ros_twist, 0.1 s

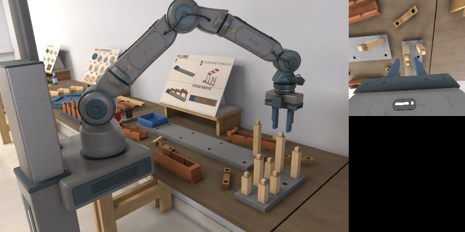R 532 -378 185, 0 0 -100, 0 -100 0, 38. Base. Camera -329 -837 548, 61 73 -32, 75 -66 -5

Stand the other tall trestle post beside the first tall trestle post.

twist: {linear: {x: 0.001, y: 0.001, z: -0.081}, angular: {x: 0.00, y: 0.00, z: 0.00}}
gripper: {position: 0.038}
cmd_vel: {linear: {x: 0.000, y: 0.000}, angular: {z: 0.00}}
